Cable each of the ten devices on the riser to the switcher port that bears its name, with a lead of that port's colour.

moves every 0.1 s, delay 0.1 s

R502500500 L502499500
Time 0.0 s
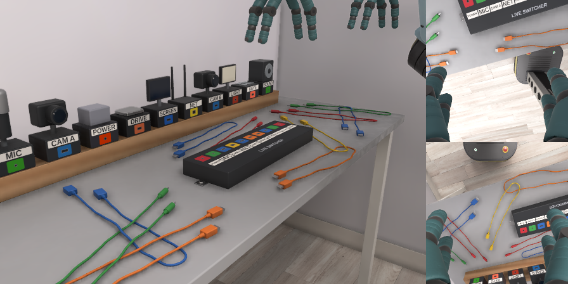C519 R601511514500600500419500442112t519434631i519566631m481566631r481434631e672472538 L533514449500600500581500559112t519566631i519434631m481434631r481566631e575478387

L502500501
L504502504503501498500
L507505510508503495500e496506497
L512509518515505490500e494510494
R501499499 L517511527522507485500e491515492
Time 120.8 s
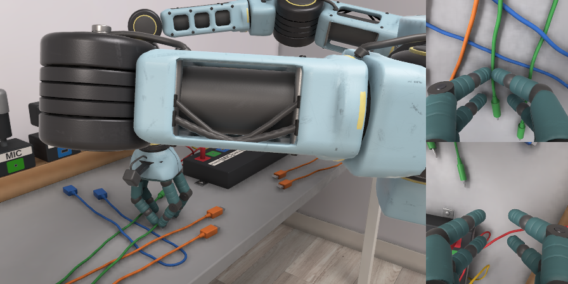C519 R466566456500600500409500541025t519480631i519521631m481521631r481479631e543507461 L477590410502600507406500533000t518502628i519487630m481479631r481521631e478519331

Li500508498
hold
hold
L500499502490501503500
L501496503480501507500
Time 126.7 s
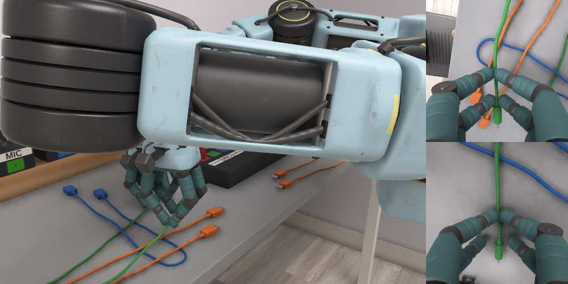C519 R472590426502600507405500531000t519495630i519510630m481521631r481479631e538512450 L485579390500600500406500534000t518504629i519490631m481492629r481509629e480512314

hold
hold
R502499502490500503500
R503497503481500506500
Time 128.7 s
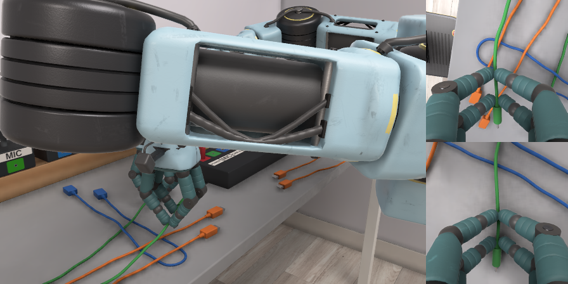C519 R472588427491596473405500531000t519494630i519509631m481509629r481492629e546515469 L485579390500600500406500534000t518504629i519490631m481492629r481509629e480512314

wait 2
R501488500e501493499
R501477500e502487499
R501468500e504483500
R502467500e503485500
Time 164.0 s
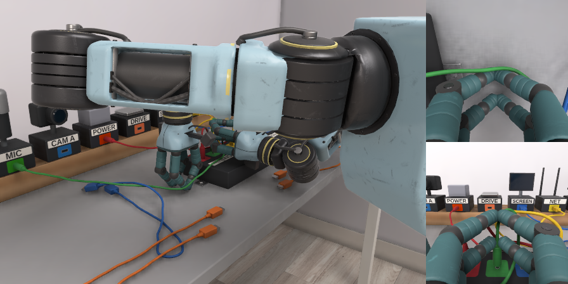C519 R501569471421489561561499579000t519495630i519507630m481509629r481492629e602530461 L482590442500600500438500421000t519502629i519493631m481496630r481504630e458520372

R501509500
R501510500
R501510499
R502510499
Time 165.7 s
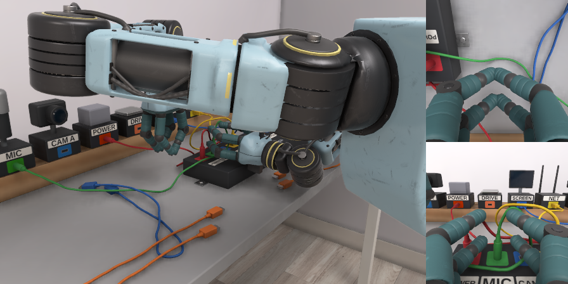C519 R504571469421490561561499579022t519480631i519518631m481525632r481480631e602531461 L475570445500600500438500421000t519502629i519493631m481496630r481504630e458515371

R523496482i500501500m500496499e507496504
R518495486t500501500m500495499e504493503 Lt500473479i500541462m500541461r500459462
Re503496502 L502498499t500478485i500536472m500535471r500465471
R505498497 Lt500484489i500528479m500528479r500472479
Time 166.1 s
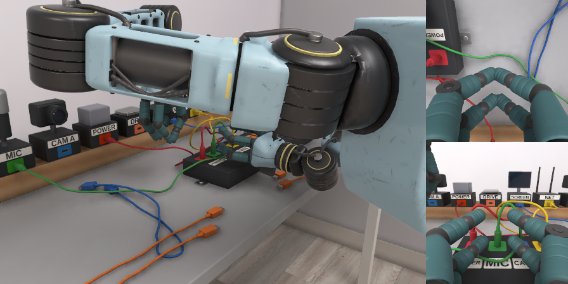C519 R510571464421490561561499579024t519480631i519520631m481521631r481481631e605530463 L475565445500600500438500421000t519502629i519493631m481495630r481504630e459513370

Rt500501500 Lt500490494i500520487m500520487r500480487
Lt500496497i500511493m500511493r500490493
Lt500502500i500501499m500501498r500499498
R501498499500500501500t500497500i500503500m500503500r500497500 L501499499t500502500i500500499m500501499r500499499
R501489499497500502500 L501494499t500506501i500496500m500496500r500504500
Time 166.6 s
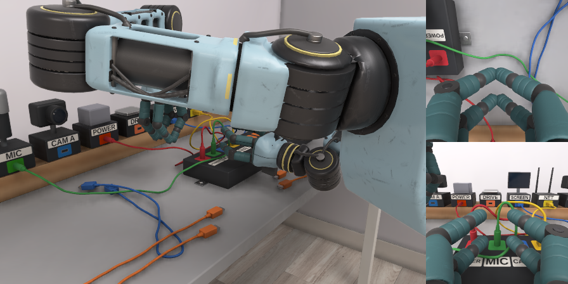C519 R510570464421490561561499579022t519481631i519520631m481520631r481481631e605530463 L475565445500600500438500421000t519505629i519493630m481494630r481506630e459513371

R501479499492500503500 L501488499t500514501i500488501m500487501r500513501
R502470500480499507500 L501481500500503500500t500519501i500483501m500481501r500519501
R503466501468499512500 L502477500500507500500i500486501
R504465503457500517500 L504474501500511500500t500507500i500492500m500491500r500509500e502491503
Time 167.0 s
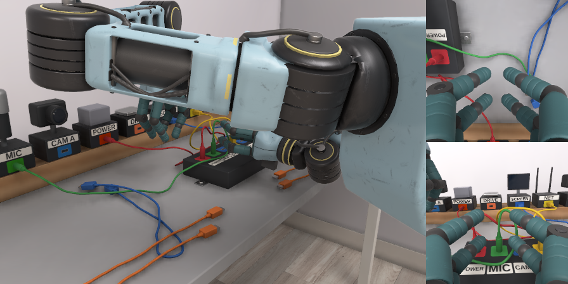C519 R510566464421492561561507579028t519478631i519522631m481522631r481478631e607528464 L475562445500600500438500421019t519518630i519483631m481483631r481517631e459513371

R505466504450501519500 L506473501500515500500t500501500i500498500m500497500r500503500e503489505
R506469505446503521500 L509472503500520500500r500499500e504488508
R507471507445506521500 L512471504500523500500i500501500m500501500r500499500
R508473508445509521500 L515472506500526500500t500499500r500499500
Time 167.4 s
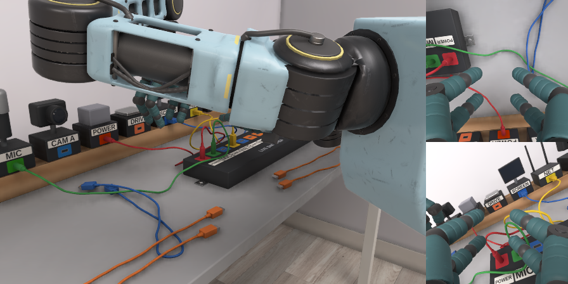C519 R511556465422509562556554563028t519478631i519522631m481522631r481478631e617527468 L476554445500600500427500431033t519525631i519475631m481475631r481525631e459510372

R509474509445512521500 L517474506500528500500i500501500r500499500
R510476510446515520500 L519476507500528500500m500501500
R511477511446517520500 L521478508500529501500i500501500m500501500
R512478513447520519500 L524479509500529500500t500499500m500501500r500499500
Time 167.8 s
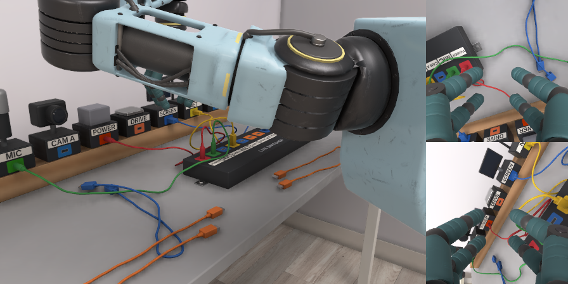C519 R514549468425529559543589512028t519478631i519522631m481522631r481478631e624530469 L481546448500600500411500455031t519524631i519476631m481476631r481524631e461507375

R513479514448523518500 L525481509500528500500i500501500m500501500
R514480515449526517500 L526483510500527500500m500501500e510489519
R515480516450528516500 L526485510500525500500
R516480518452530515500 L526486510501522500500
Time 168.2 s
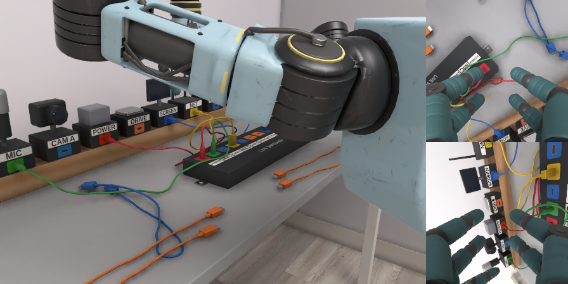C519 R518542473432549554517582446028t519478631i519522631m481523631r481478631e625535468 L489539451500600500401500488030t519523631i519477631m481477631r481523631e464503382

R517480520456531514500 L525487509501518500500
R518481521464526510500 L523487509501513500500
R518483520474520507500 L521489508500509500500
R514487514485512504500 L515492505
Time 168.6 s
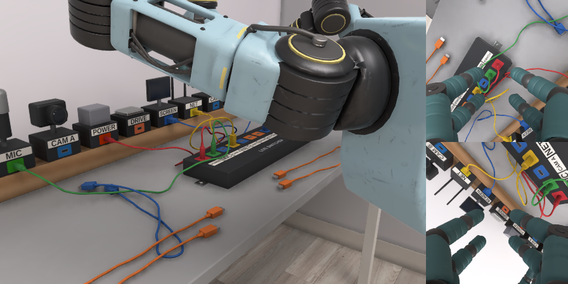C519 R523536479439564547485549414028t519478631i519522631m481523631r481478631e623536468 L496535454500600500400500507029t519523631i519477631m481477631r481523631e467501387

hold
L504498500
hold
hold
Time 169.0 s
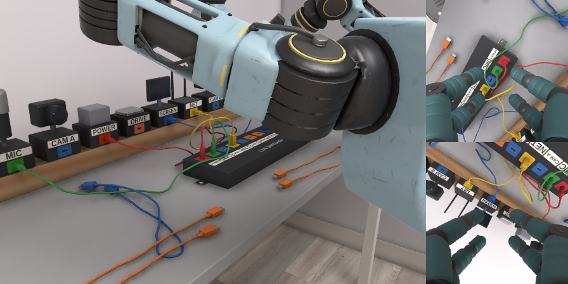C519 R526534482441567545477540411028t519478631i519522631m481523631r481478631e623535468 L499534455500600500401500510029t519523631i519477631m481477631r481523631e468500389

hold
hold
B497502503
B489507510
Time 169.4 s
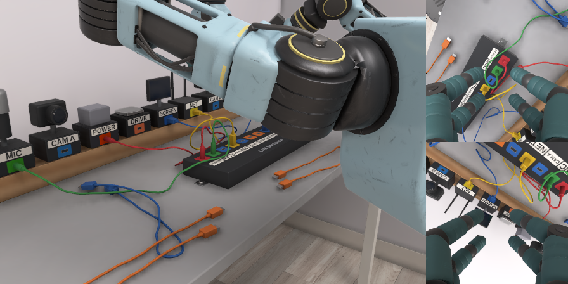C519 R526534482441567546477540411028t519478631i519522631m481523631r481478631e623535468 L499534455500600500400500510029t519523631i519477631m481477631r481523631e468500389

B477515521
L500498495 B464523531
B455529540
B449532545
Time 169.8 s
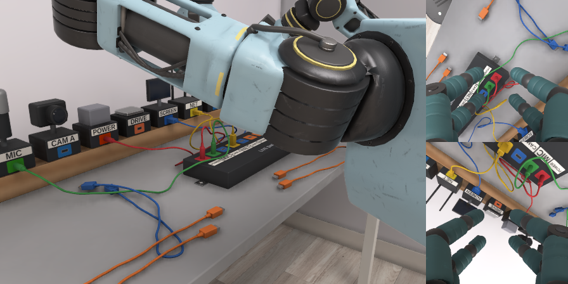C519 R514534461438567540484540410028t519478631i519522631m481523631r481478631e612535455 L489534432500600500400500502029t519523631i519477631m481477631r481523631e463500363

B447533547
B448532546
B453529542
B461524535
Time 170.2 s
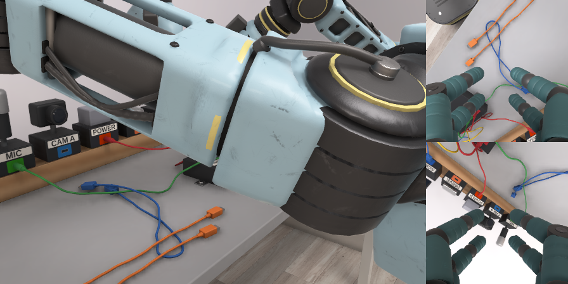C519 R498534429433567533495540409028t519478631i519522631m481523631r481478631e599535438 L477534397500600500401500490029t519523631i519477631m481477631r481523631e461500331

B472517525
B485510514
hold
hold
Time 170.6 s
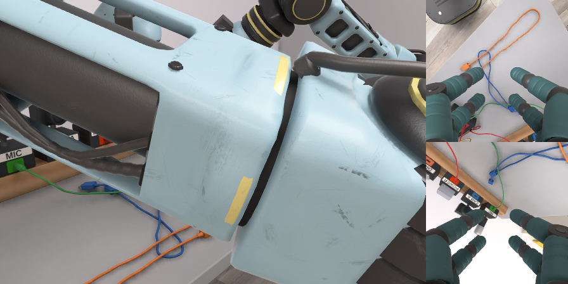C519 R492534411431567529501541409028t519478631i519522631m481523631r481478631e591535424 L474534378500600500401500483029t519523631i519477631m481477631r481523631e462500307

hold
hold
hold
hold
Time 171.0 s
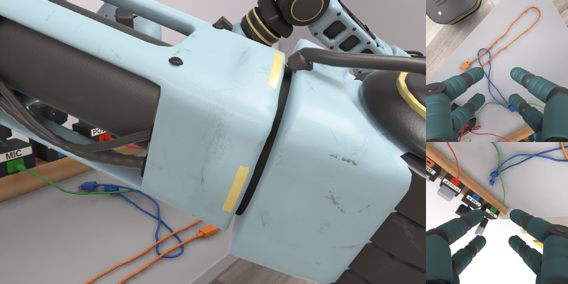C519 R492534412431567529501540409028t519478631i519522631m481523631r481478631e590535424 L473534379500600500401500484029t519523631i519477631m481477631r481523631e461500307

hold
hold
hold
hold
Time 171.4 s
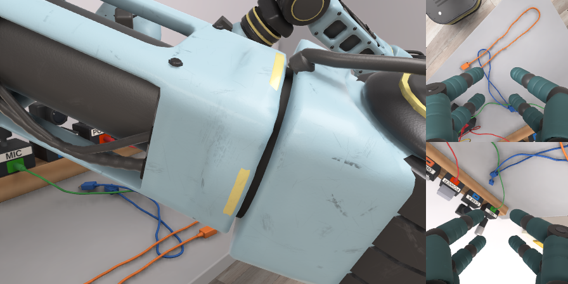C519 R492534412431567529501540408028t519478631i519522631m481523631r481478631e590535424 L473534379500600500401500484029t519523631i519477631m481477631r481523631e461500307

R505506505497503500500
R507513511492507500500
R510518517482516500500
R510519518473525499500
R510519518466535498500
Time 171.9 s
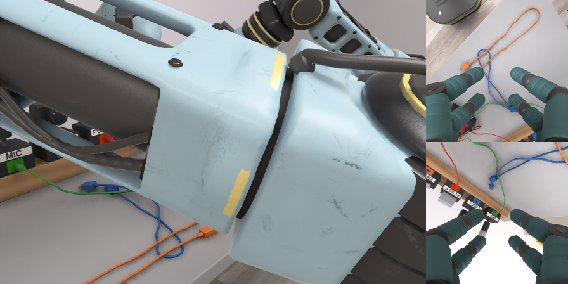C519 R494538415434570528492530405028t519478631i519522631m481523631r481478631e592538424 L473534379500600500401500484029t519523631i519477631m481477631r481523631e461500307

R509518517462541497500 L502500500
R508518515461546497500 L504505501
R508517514462548496500 L508511504500501500500
R507516513465550495500 L512517507500504500500
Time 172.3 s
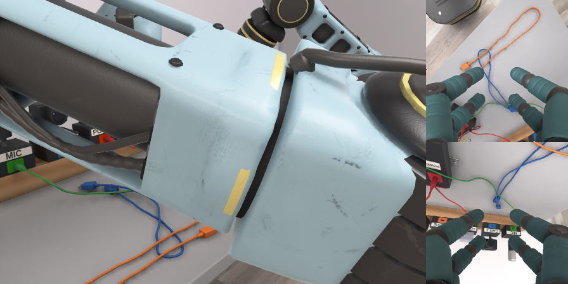C519 R497543420445581523457497410028t519478631i519522631m481523631r481478631e589541422 L474534380500600500401500484029t519523631i519477631m481477631r481523631e461500307

R507516513467551494500e483497491 L515521509500508500500
R507516512470553493500e488486497 L517525510500514500500
R507516512472555492500e491478501 L519527512500518500500
R507516512475556491500e492474502 L520530512500524500500
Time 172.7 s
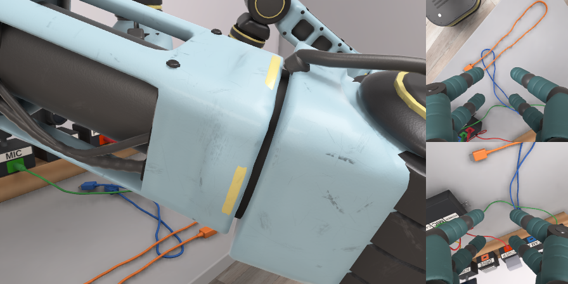C519 R499550425464592515413473458028t519478631i519522631m481523631r481478631e584539419 L478541383500600500400500493029t519523631i519477631m481477631r481523631e461503310

R506517513477557490500e491477499 L521531513501528500500
R506518513480557489500e487478496 L521532513501531500500
R506520512483557488500e486482493 L521531513501532500500
R506522511486556487500 L520532512500532500500
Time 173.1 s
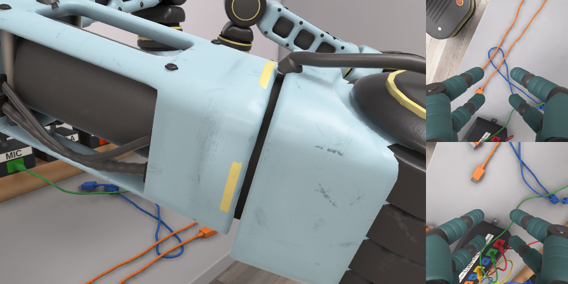C519 R501555428480598509403479514028t519478631i519522631m481523631r481478631e581533419 L483550386500600500402500518029t519523631i519477631m481477631r481523631e461506314

R506523510489552488500 L519532511500532500500
R505524509493540490500 L518534511500531500500
R505522507496527493500 L517534511501530500500
R504516504499515496500 L516534509501527500500e504513514
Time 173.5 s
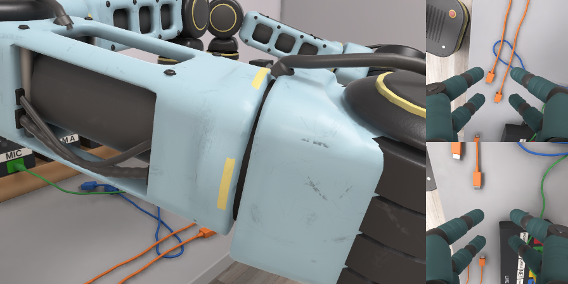C519 R503563432498600501428498569028t519478631i519522631m481523631r481478631e576531415 L490562391500600500416500554029t519523631i519477631m481477631r481523631e463511320

L514531508501522500500
L511527506500517500500
L508523504500511500500
L505519502500507500500
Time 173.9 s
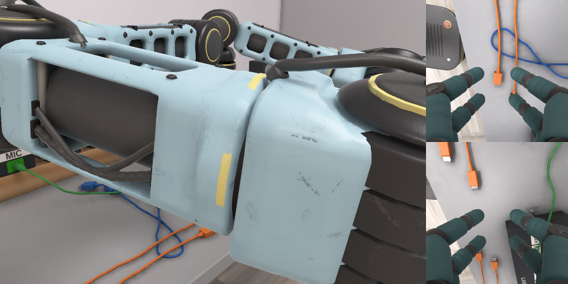C519 R503566433500600500435500576028t519478631i519522631m481523631r481478631e575531415 L493571393500600500430500571029t519523631i519477631m481477631r481523631e463514323

L504515501
R501499499 L503510500
hold
L501501500
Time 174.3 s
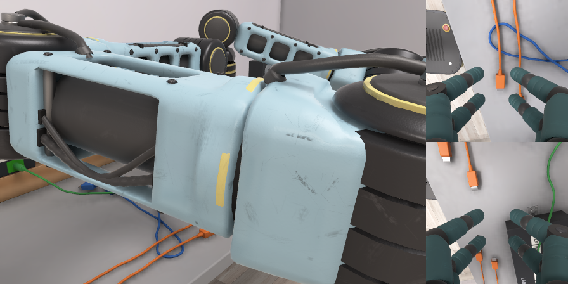C519 R503566433500600500435500576028t519478631i519522631m481523631r481478631e575531415 L495576394500600500435500576029t519523631i519477631m481477631r481523631e464517324

hold
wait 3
R501500498
hold
hold
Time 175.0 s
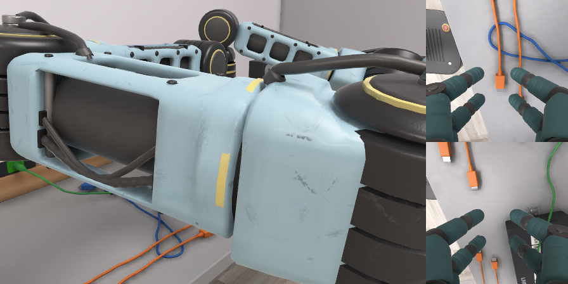C519 R503566432500600500435500576028t519478631i519522631m481523631r481478631e575531415 L495577394500600500435500576029t519523631i519477631m481477631r481523631e464517324

hold
hold
L500512501500499500500
L500524503
L500534504
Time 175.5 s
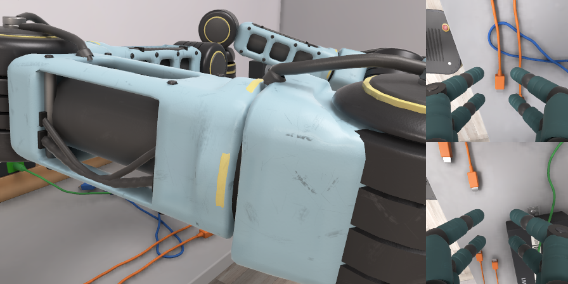C519 R503566432500600500435500576028t519478631i519522631m481523631r481478631e575531415 L494578394500600500434500575029t519523631i519477631m481477631r481523631e464517324

L500535503
L501530501
L501522500e500507502
L501513499
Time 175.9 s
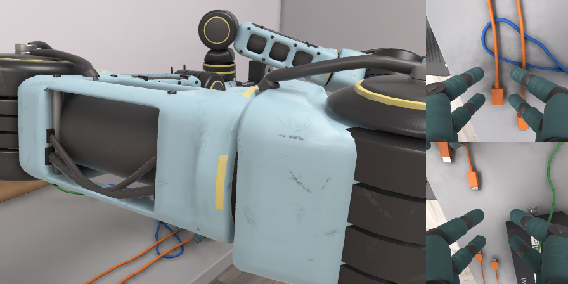C519 R503566432500600500435500576028t519478631i519522631m481523631r481478631e575531415 L494589395500600500434500575029t519523631i519477631m481477631r481523631e464523326

hold
hold
Lt500500501
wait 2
Lt500495500i500505500m500505500r500495500
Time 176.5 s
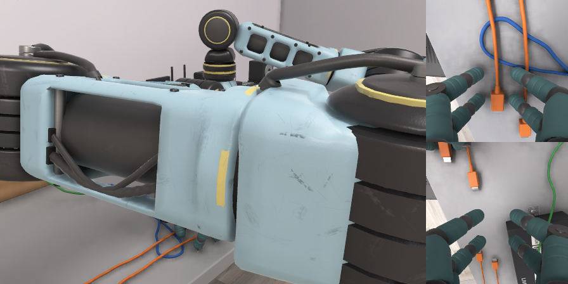C519 R503566432500600500435500576028t519478631i519522631m481523631r481478631e575531415 L494591395500600500434500575029t519523631i519477631m481477631r481523631e465522326

hold
Lt500495500
Lt500495500i500505500m500505500r500495500
Lt500495500m500505500
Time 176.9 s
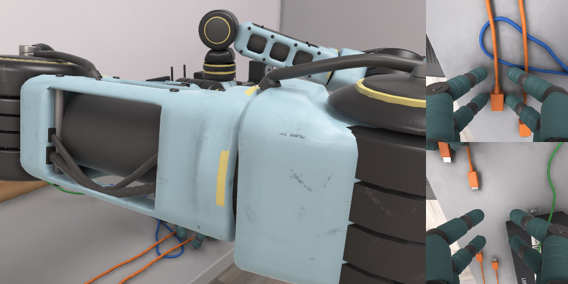C519 R503566432500600500435500576028t519478631i519522631m481523631r481478631e575531415 L494591395500600500434500575021t519519631i519482631m481481631r481518631e465522326

Lt500495500i500505500m500505500r500495500
Lt500495500i500505500m500505500r500495500
Lt500495500i500505500m500499500r500501500
Lt500495500i500505500m500499500r500501500
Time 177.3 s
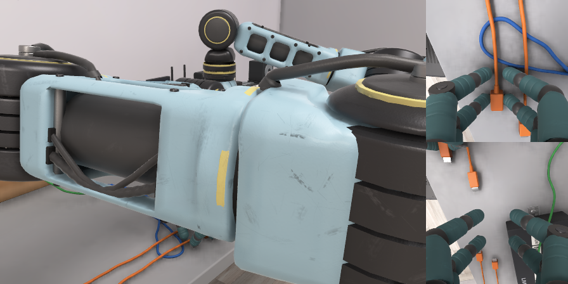C519 R503566432500600500435500576028t519478631i519522631m481523631r481478631e575531415 L494590395500600500434500575008t519512631i519488631m481485631r481515631e465522326

Lt500495500i500505500
Lt500495500i500505500
Lt500495500i500505500
Lt500494500i500505500
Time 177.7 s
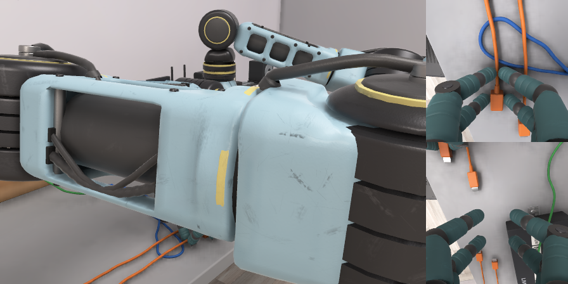C519 R503566432500600500435500576028t519478631i519522631m481523631r481478631e575531415 L494590395500600500434500575001t519509632i519492631m481484631r481516631e465522326

L501502499t500493500i500506500
Lt500496499i500503499m500501500r500499500
Lt500483491i500523487m500522491r500478491
Lt500471481i500540470m500539476r500461476
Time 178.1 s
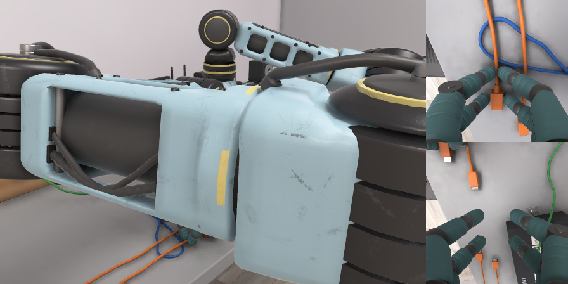C519 R503566432500600500435500576028t519478631i519522631m481523631r481478631e575531415 L494590396499600500434500575000t519508633i519492633m481484631r481516631e465522326

Lt500463471i500548453m500546461r500453461
hold
Lt500464472i500547454m500545462
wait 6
L501500499
L501497499
R499503493 L502488494
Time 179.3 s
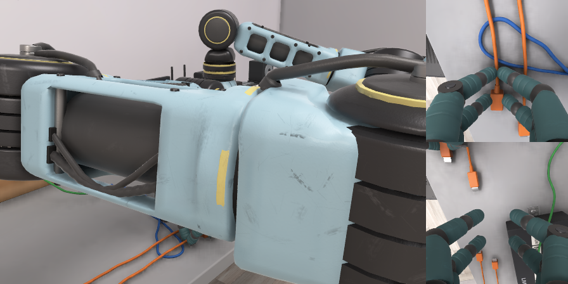C519 R503566432500600500435500576028t519478631i519522631m481523631r481478631e575531415 L494590395500600500434500575000t519508632i519493632m481487631r481513631e465522326

R495508480 L504477485
R491516464 L506470470
R488522450 L509472451
R487524447 L509477443
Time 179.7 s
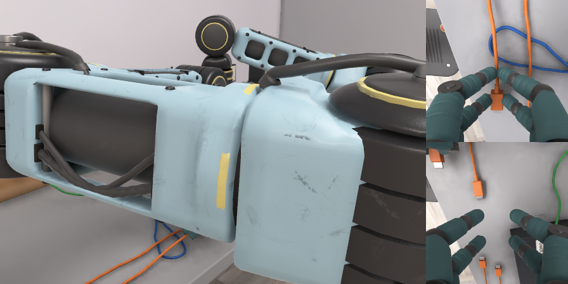C519 R501570424500600501435500576028t519478631i519522631m481523631r481478631e574535413 L495583388500600500434500575000t519508632i519493632m481487631r481513631e462519320

R488521452 L509484445
R492516465 L507490459e491495470
R496509479 L505495475e496494483
Le498497492
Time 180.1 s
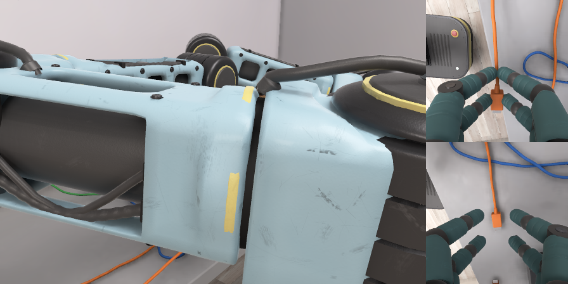C519 R497576411500600501435500576028t519478631i519522631m481523631r481478631e572540409 L497579374500600501434499575000t519508632i519493632m481487631r481513631e458517309

hold
hold
hold
R501512501499495500500
R502524502499491500500
